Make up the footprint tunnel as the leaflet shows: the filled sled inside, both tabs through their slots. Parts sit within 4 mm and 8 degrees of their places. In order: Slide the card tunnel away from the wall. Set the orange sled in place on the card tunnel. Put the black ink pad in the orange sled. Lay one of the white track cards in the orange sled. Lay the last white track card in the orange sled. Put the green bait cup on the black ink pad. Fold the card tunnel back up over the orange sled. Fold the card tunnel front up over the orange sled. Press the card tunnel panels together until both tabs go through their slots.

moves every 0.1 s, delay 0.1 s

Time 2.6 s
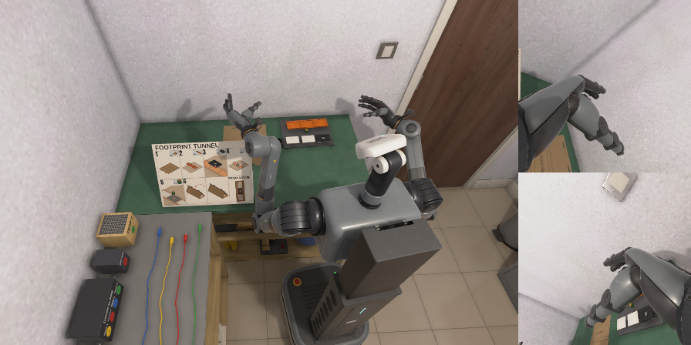C552 R613725516401492511511507599096t517487622i529606624m506607625r482607621e667779414 L480691485525495597597505475096t517513622i529394624m506393625r482393621e500779401

hold
R503501501499501499500
R507503502496502497500
R515507503493505493500
R522510505489507490500
R526513507487508488500
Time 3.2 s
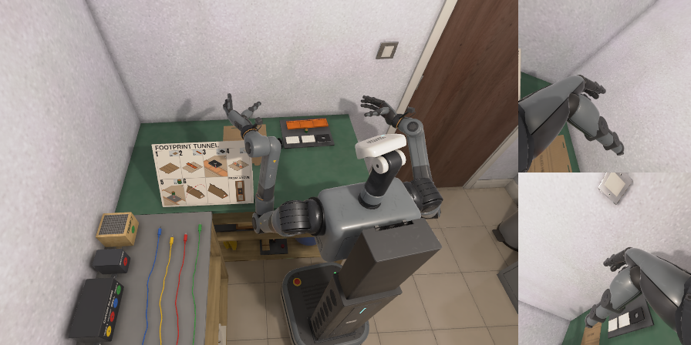C552 R618729521402506518518511598096t517487622i529606624m506607625r482607621e674774416 L480691485525495597597505475096t517513622i529394624m506393625r482393621e500779401

R529514509485510486500
R530515509485510485500
R530515509485510485500e523474502
R529515509484510486500e520474506
R529515510484511486500
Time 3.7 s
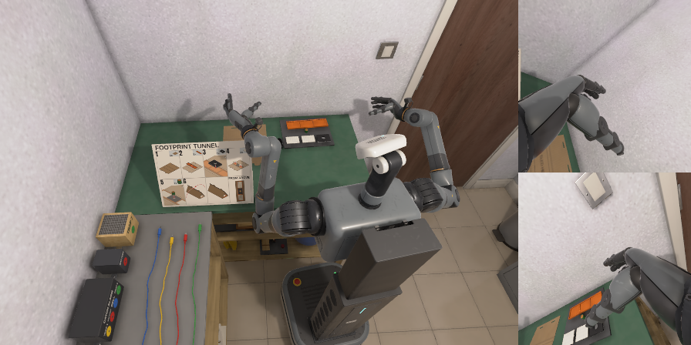C552 R632738532415543531540515590096t517487622i529606623m506607625r482607621e686760421 L480691485525495597597505475096t517513622i529394624m506393625r482393621e500779401

R530515510485511485500
R530515510485510485500
R530516510484510486500
R529516510484510486500
R529516510485510485500e504481522
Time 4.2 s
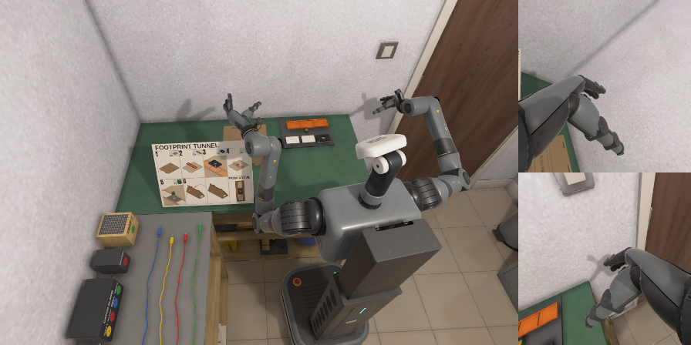C552 R646748544443575535561510579096t517487622i529606623m506607625r482607621e690745431 L480691485525495597597505476096t517513622i529394624m506393625r482393621e500779401

R529516511485510485500
R528515511486510486500
R526514510487509487500
R520512507489507490500
R513508505492505493500
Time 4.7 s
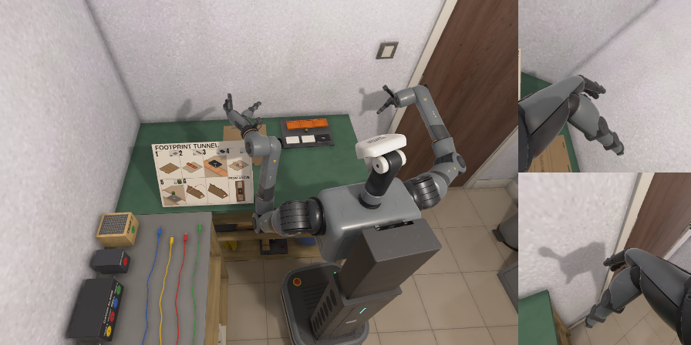C552 R658757554476592530575497567096t517487622i529606623m506607625r482607621e684737442 L480691485525495597597505476096t517513622i529394624m506393625r482393621e500779401

R507504503496503496500
R502501501499501498500
R500500500
hold
hold
B496500506
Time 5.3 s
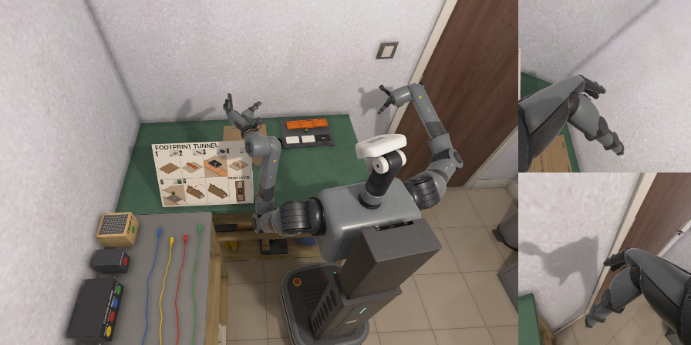C552 R660758556482594529576495565096t517487622i529606623m506607625r482607621e683736444 L480691485525495597597505475096t517513622i529394624m506393625r482393621e500779401

B487500521
R498499499 L498499498 B476499539
B471499549
L495498495 B474499543
B484499525
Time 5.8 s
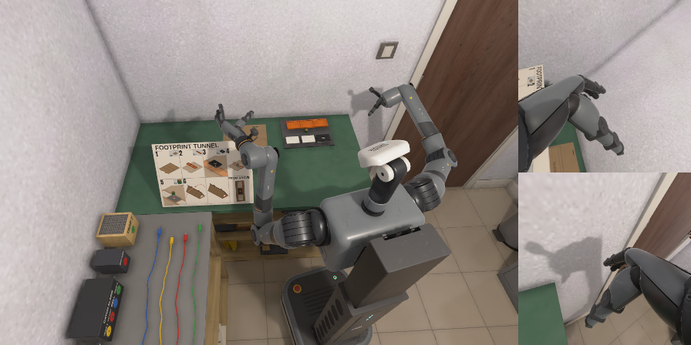C552 R639757553479594527568495573096t517487622i529606623m506607625r482607621e674736445 L469691462514495599599505487096t517513622i529394623m506393625r482393621e498779379

B495500509
R506506503 L507502506 B501500506
B501500517
R498498500 B500500533
R495495499 L494499496 B500500546
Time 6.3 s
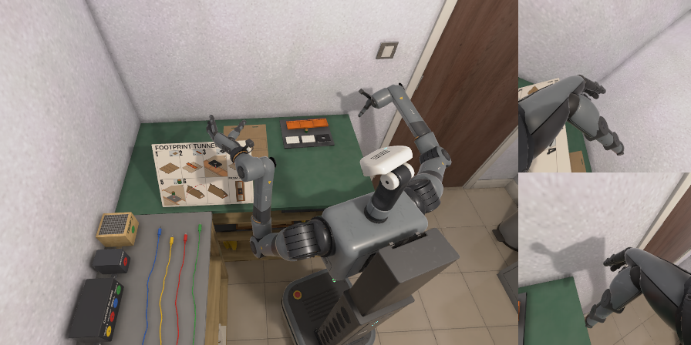C552 R628759555477594525564495577096t517487622i529606623m506607625r482607621e669736450 L464691454507496600600505493096t517513622i529394623m506393625r482393621e497779372

R496497501 L495500498 B500500554
B500500561
R501502501 B500500567
R500500500 L500500499 B500500572
B500500576
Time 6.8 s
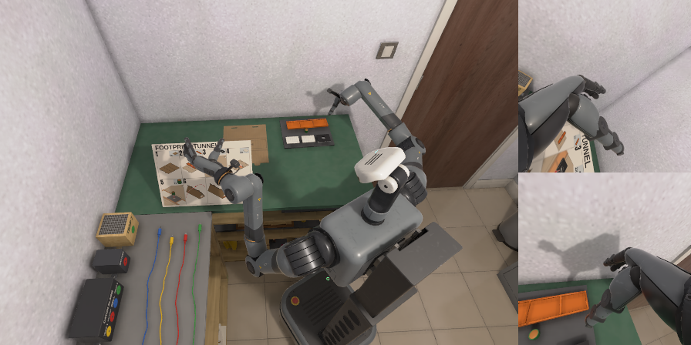C552 R581758559472594520545495589096t517487622i529606623m506607625r482607621e643736466 L444691423485496599599505515096t517513622i529394623m506393625r482393621e495779351

L497500499 B500500578
R499500500 B500500579
B500500578
B500500575
B500500570
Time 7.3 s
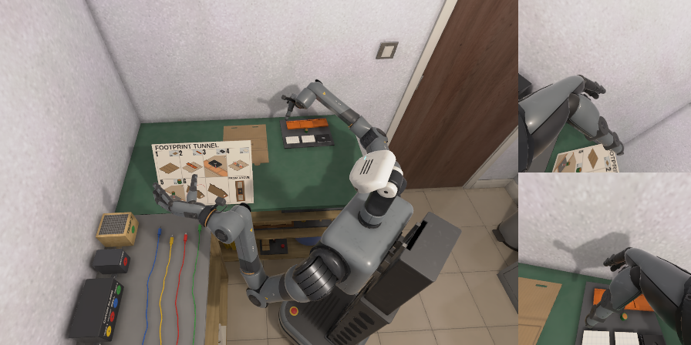C552 R521758548467594511517495598096t517487622i529606623m506607625r482607621e607736478 L429691378457495590590505543096t517513622i529394623m506393625r482393621e499779324

B500500564
B500500557
R501500499 L501499500 B500500549
B500500539
B500500528
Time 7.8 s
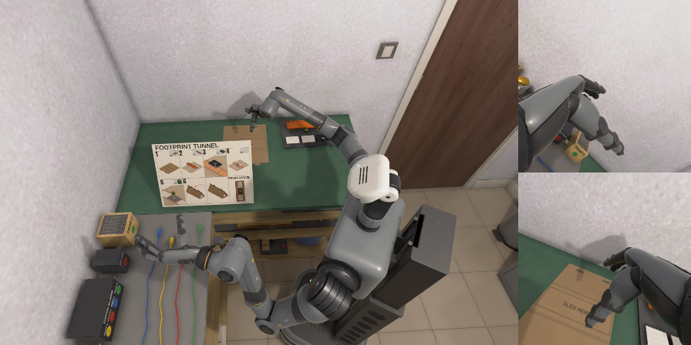C552 R479758528466594503495495600096t517487622i529606623m506607625r482607621e580736479 L427691343438495578578505562096t517513622i529394623m506393625r482393621e506779307

R501500498 L502500500 B500500517
R502500498 L503500500
hold
hold
hold
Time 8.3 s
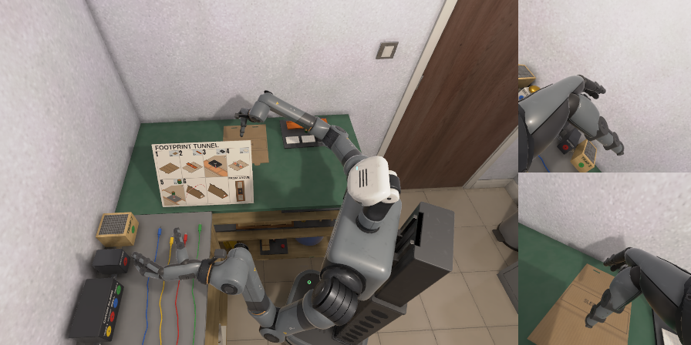C552 R472758524466594502490495599096t517487622i529606623m506607625r482607621e577736479 L428691337435495576575505565096t517513622i529394623m506393625r482393621e508779305

hold
hold
hold
hold
R500505500e500505500 L500505500e500505500
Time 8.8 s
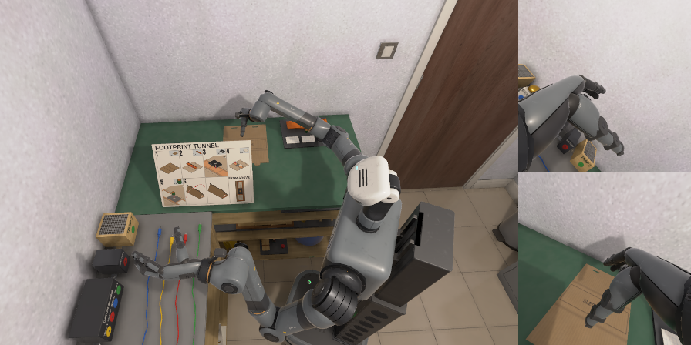C552 R472758524466594502490495599096t517487622i529606623m506607625r482607621e577736479 L428691337435495576576505565096t517513622i529394623m506393625r482393621e508779305

R500513500e500514500 L500513500e500514500
R500521500e500520500 L500521500e500520499
R500524500e500522499 L500524500e500523497
R500524500e500522499 L500524500e501523497
R500520500e500520500 L500520500e500520501
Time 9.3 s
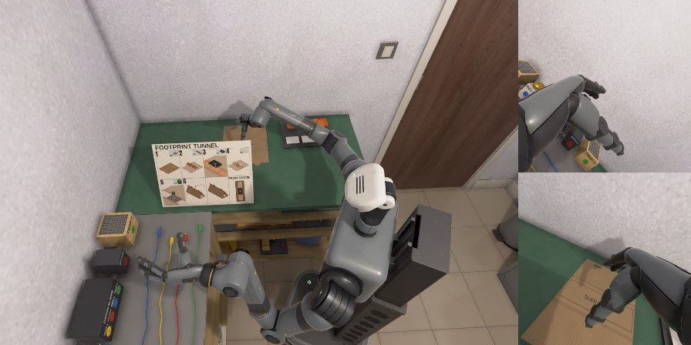C552 R472769524466594502490495599096t517487622i529606623m506607625r482607621e577746479 L428702337435496576575505565096t517513622i529394623m506393625r482393621e509789305

R500512500e500516501 L500512500e499515506
hold
hold
hold
hold
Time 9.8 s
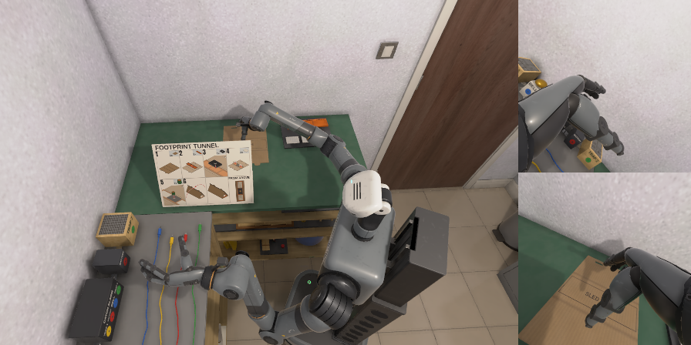C552 R472772524466594502490495599096t517487622i529606623m506607625r482607621e577750479 L428705337435495576576505565096t517513622i529394623m506393625r482393621e508793305

hold
Ri500501500
Rt500495498i501507497m500503498r500501499
Rt500486494i502515492m500511494r499507496
Rt500480488i502520486m500517489r499513492
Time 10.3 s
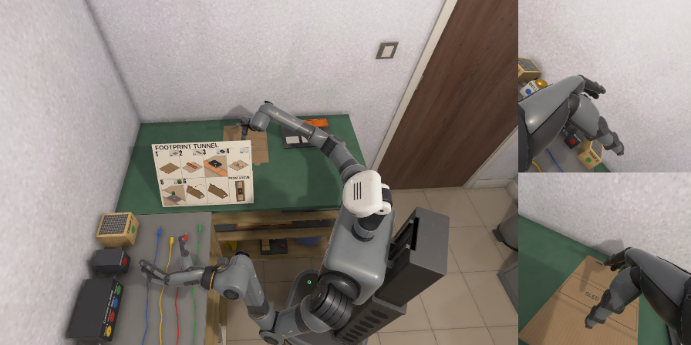C552 R472772524466594502490495599096t517482620i530612621m506611622r482609620e577750479 L428705337435495576576505565096t517513622i529394623m506393625r482393621e508793305

Rt500481487i502518485m500516488r498515490
Rm500511491r498515488
Rt500495494m500508493r499510492
Rt500498497r499507494
hold
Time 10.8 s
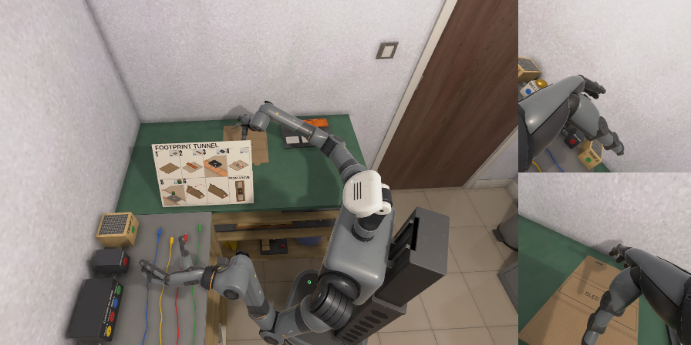C552 R472772524466594502490495599096t517463606i532630606m506630608r480629605e577750479 L428705337435495576576505565096t517513622i529394623m506393625r482393621e508793305

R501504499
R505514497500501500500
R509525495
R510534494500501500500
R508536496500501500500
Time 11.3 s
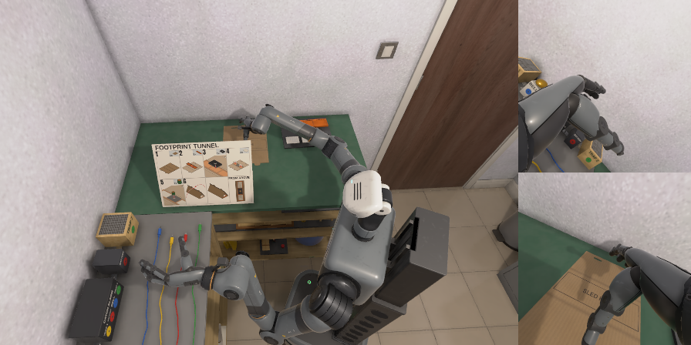C552 R475782527466594502492495599096t517464607i532630606m506631607r480631604e580753479 L428705337435495576576505565096t517513622i529394623m506393625r482393621e508793305

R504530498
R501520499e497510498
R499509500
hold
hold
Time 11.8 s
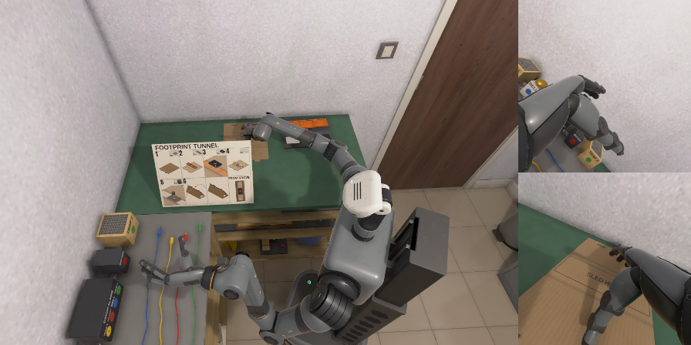C552 R475791528466594502492495600096t517464607i532630606m506631607r480631604e581757478 L428705337435495576576505565096t517513622i529394623m506393625r482393621e508793305

hold
R507500500
R516501501500501500500
R524503502
R528504503
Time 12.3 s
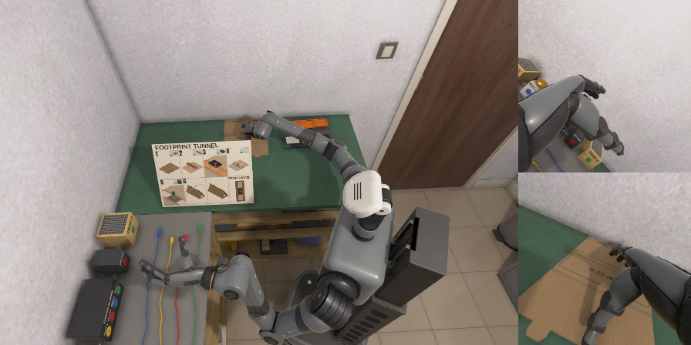C552 R476792534466594502493495600096t517464607i532630606m506631607r480631604e579756478 L428705337435495576576505565096t517513622i529394623m506393625r482393621e508793305

R525503502
R518503501
R508506501
R502510500
R500510499
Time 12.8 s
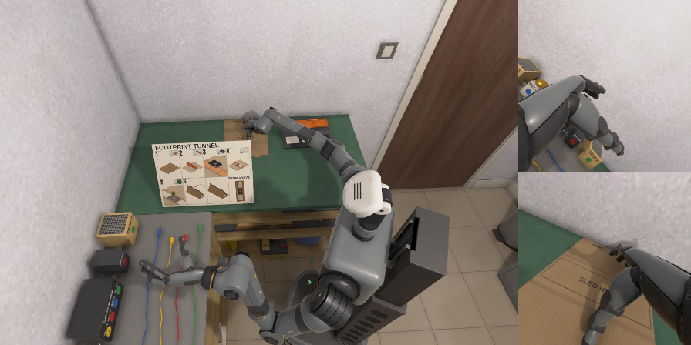C552 R477795542466594502493495600096t517464607i532630606m506631607r480631604e577755478 L428705337435495576576505565096t517513622i529394623m506393625r482393621e508793305

R500508500
R500507500
R500505500
R500503500t500499499
R500503500
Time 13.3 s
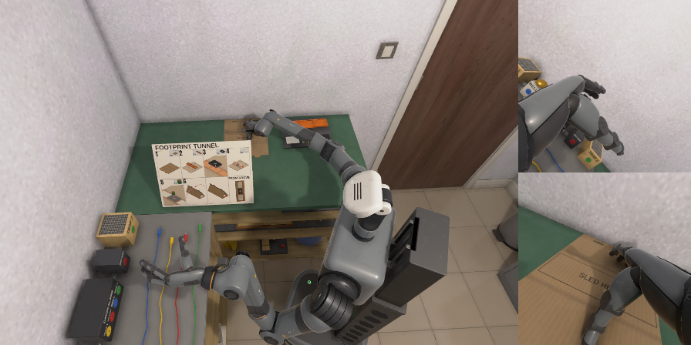C552 R477798542466594503493494600096t517463606i532630606m506631607r479631603e577756477 L428705337435495576576505565096t517513622i529394623m506393625r482393621e508793305

Rt500499499
Rt500499499
Rr500499501
R500504500
R500505500
R499505499
R498505497500498501500t499499499
R497505496500496501500
R496505495500495500500r500497502
R495505493500493500500r500496503
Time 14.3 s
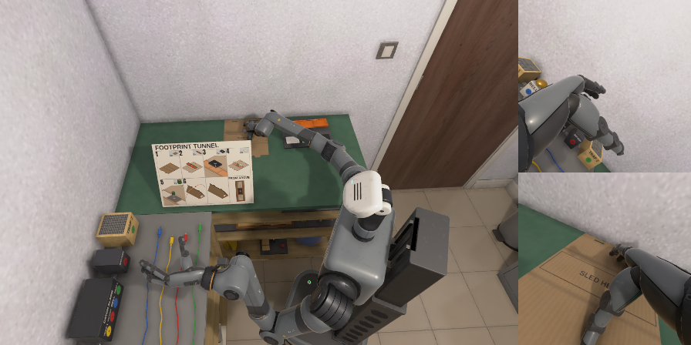C552 R478798540466594501489495599096t518463606i532630606m506631607r479633602e579757478 L428705337435495576576505565096t517513622i529394623m506393625r482393621e508793305

R493505492500491500500
R492505490500490500500t497499499
R491505489500488500500r500495504
R491505489499488500500t496500499
R491505489499488500500
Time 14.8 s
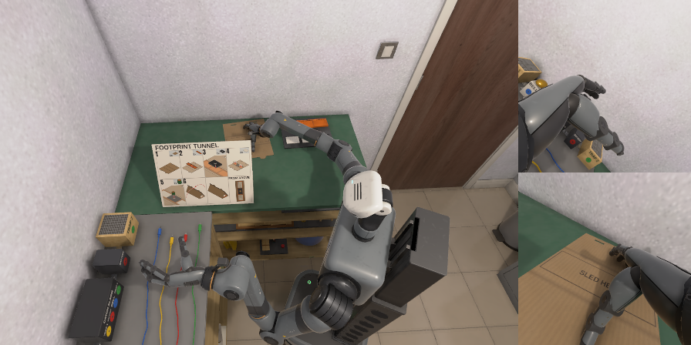C552 R481798536466594496471494596096t519463606i532630606m506631607r479632603e588757478 L428705336435495576576505565096t517513622i529394623m506393625r482393621e508793305

R491505490500489501500t496500499
R492506491500490501500t496500499r501495503
R494506492500491500500
R495505494500493500500t496500499
R496506495500495501500
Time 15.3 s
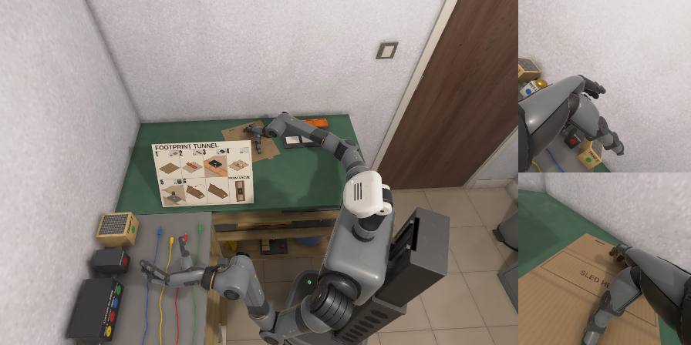C552 R485798531467594490455494589096t517463606i532630606m506631607r479631604e594757478 L428705336435495576576505565096t517513622i529394623m506393625r482393621e508793305

R497506497500496501500
hold
Rr501495503
R500506499499499500500
hold
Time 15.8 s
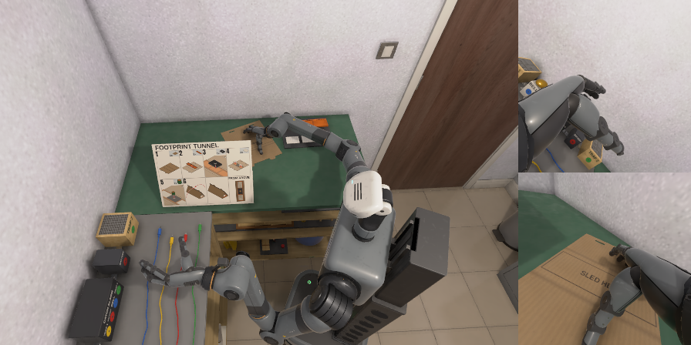C552 R485798530468594489452494588096t517463606i532630606m506631607r480630604e595757478 L428705336435495576576505565096t517513622i529394623m506393625r482393621e508793305

R501500500500500500500
R500496500
R499493499500499501500
R499487498t501499500r500501500
R499483499t503499500r500504498
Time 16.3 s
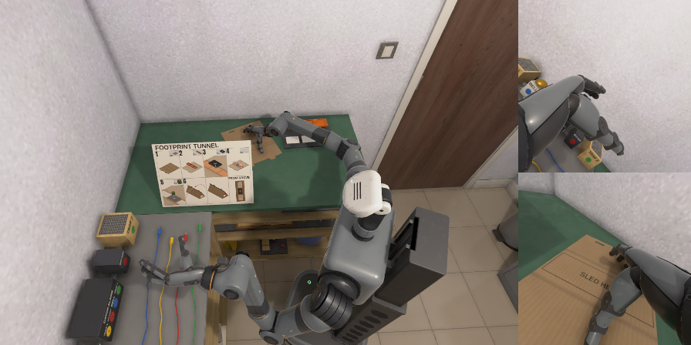C552 R486795530468594488452495587096t514463606i532630606m506631607r480627606e595755479 L427705337435495576576505565096t517513622i529394623m506393625r482393621e508793305

R500485500
R500490500
R500494500r500501499
hold
hold
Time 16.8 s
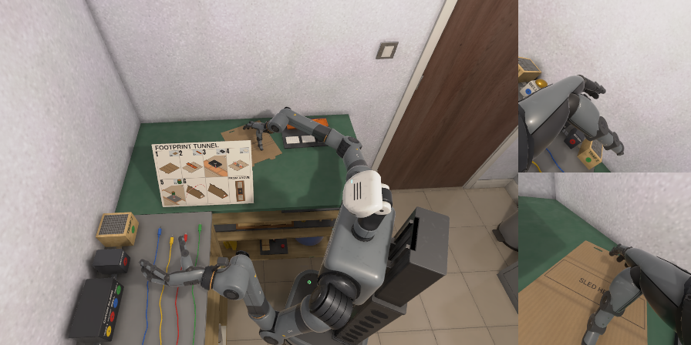C552 R486790530468594488452495587096t517463607i532630606m506631607r480630604e595753479 L428705337435495576576505565096t517513622i529394623m506393625r482393621e508793305

hold
Rt501500500i500499502m500499501
Rt500504504i499494507m500485506r501491505
Rt500512510i498485513m500442502r504457511
Rt500520513i498483513m500422479r507421489
Rt500518510i498481511m500438463r506427465
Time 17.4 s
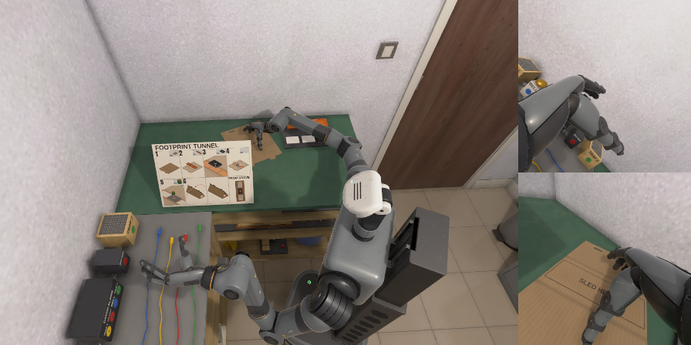C552 R486790530468594488452495587096t517475616i530618618m506573608r484582613e595753479 L428705337435495576576505565096t517513622i529394623m506393625r482393621e508793305

Rt500512506i499488506r503459458
hold
Rm500498494r500497490
Rm500499497r500499494
hold
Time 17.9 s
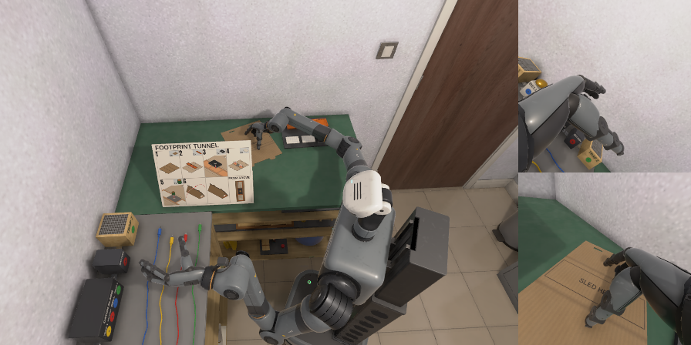C552 R486790530468594488452495587071t517487622i529606624m506544576r487540569e595753479 L428705337435495576576505565096t517513622i529394623m506393625r482393621e508793305

hold
hold
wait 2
R500490499500501500500t500507502i500495502
R502480496499502500500t500512502i499488501
R511476484498504499500i499485501
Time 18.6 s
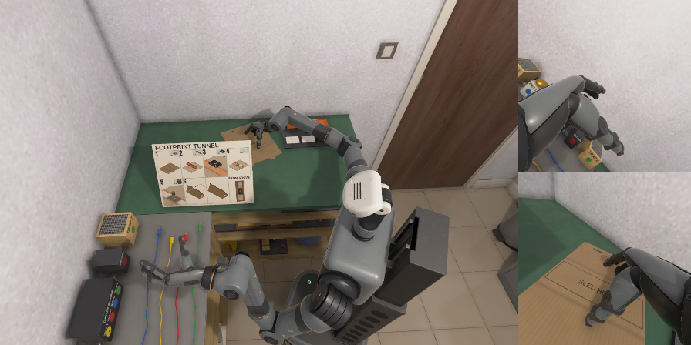C552 R487786530468594488453495588062t517493623i528599625m506544575r487540567e596751480 L427705337435495576576505565096t517513622i529394623m506393625r482393621e508793305

R520479469496507499500
R527485459496509499500t500504500i500497500e505482473
R530490456496510500500t500504500i500499500e503483471
R531493455495510500500t499502500e501483471
R531493455495509499500t500505500i500494500m500500499r500500499
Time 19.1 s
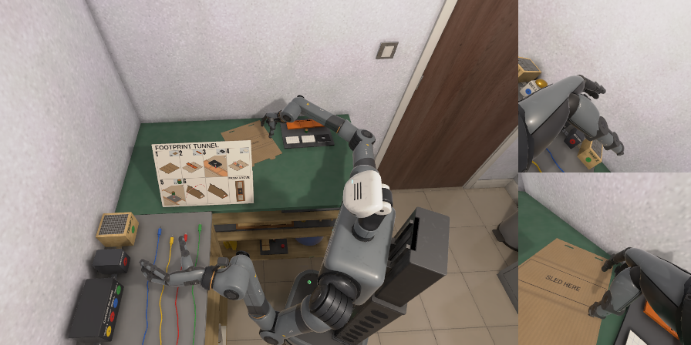C552 R510778540473596493468498595049t517502624i527590625m506544575r487540567e610741479 L428705337435495576576505565096t517513622i529394623m506393625r482393621e508793305

R531495454495509499500t500501500i500499500
R531496454495510499500t500505500i500496500
R531497455495510499500t499500500i500503500
R531499455495510499500i500502500m500500501
R531500455496509500500t500498500
